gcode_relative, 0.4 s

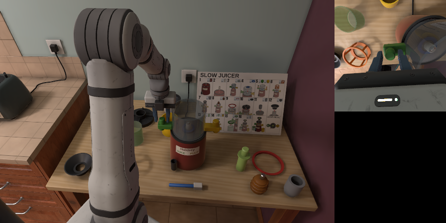R 478 161 230, 0 0 -100, 44 -90 0, 36. Base. Camera -56 -226 816, 64 43 -64, 53 -85 -4

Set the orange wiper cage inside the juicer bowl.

G91 G1 X-2.4 Y-0.3 Z31.6
